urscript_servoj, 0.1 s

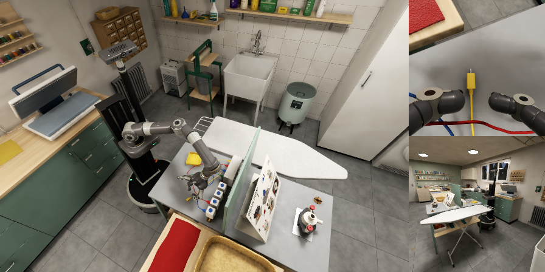R joints -43 78 -83 62 3 113 136, 686 -4 952, -23 -53 -81, -96 24 12, 26, tips 0 -26 158, 30 124 157, 0 23 160, -30 122 159. Torso joints 709. Base. Camera 1153 -302 2134, -47 46 -75, 73 68 -4
servoj([-0.7493, 1.3568, -1.4401, 1.0814, 0.0547, 1.9735, 2.3700])
rq_move(212)
set_thumb([0.000, -0.026, 0.158])
set_index([0.030, 0.124, 0.157])
set_middle([0.000, 0.023, 0.160])
set_ring([-0.030, 0.122, 0.159])
set_torso([0.709])
set_base([0.000, 0.000, 0.0000])

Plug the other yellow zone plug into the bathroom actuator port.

servoj([-0.7610, 1.3847, -1.4338, 1.1390, 0.1169, 1.8917, 2.3846])
set_middle([0.000, 0.024, 0.160])
set_ring([-0.030, 0.126, 0.156])
